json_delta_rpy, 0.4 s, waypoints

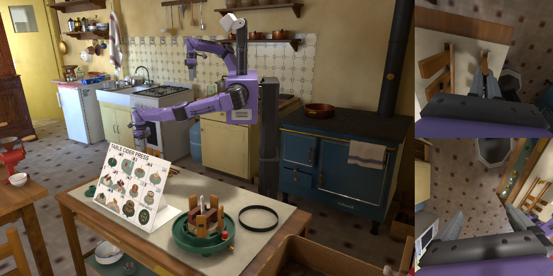R 370 -206 486, 0 0 -100, 0 100 0, 94. L 645 85 110, 0 0 -100, -50 -86 0, 11. Base. Camera -3 1705 794, 14 -93 -35, -99 -14 -4

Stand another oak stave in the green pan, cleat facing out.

{"right": {"position": {"x": 0.0, "y": 0.2, "z": 0.0}}, "left": {"position": {"x": 0.1, "y": -0.3, "z": 45.4}, "grip": 0.00}}
